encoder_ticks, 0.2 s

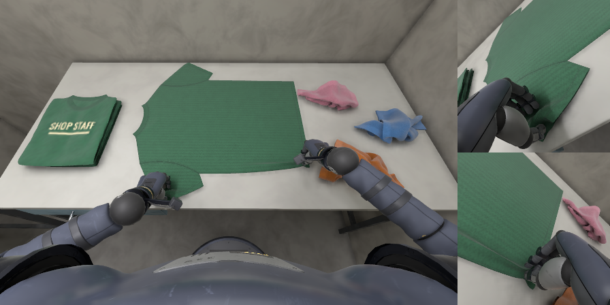R joints 2 49 -30 113 17 -58 45, 455 -279 816, 0 0 -100, 100 -1 0, 0, tips 15 38 126, 22 52 126, 3 51 126, -12 47 122, -27 49 109. L joints -9 52 -42 131 -5 -66 64, 335 214 816, 0 0 -100, -100 1 0, 27, tips 15 -26 124, 21 -69 125, 4 -67 125, -13 -67 121, -27 -68 109. Torso joints 768. Base. Head 0 60. Camera 116 0 1463, 50 0 -87, 0 -100 0
2072,2604,1706,3333,2240,1389,2562,0,15,38,126,22,52,126,3,51,126,-12,47,122,-27,49,109,1944,2643,1571,3535,1994,1299,2781,27,15,-26,124,21,-69,125,4,-67,125,-13,-67,121,-27,-68,109,768,0,0,2048,2047,2731

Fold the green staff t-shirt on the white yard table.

2072,2603,1705,3328,2240,1390,2561,0,19,74,108,19,31,117,5,42,121,-12,47,122,-28,50,109,1948,2640,1570,3529,1998,1300,2778,21,15,-28,124,21,-65,125,4,-62,125,-13,-62,121,-27,-63,109,768,0,0,2048,2047,2731
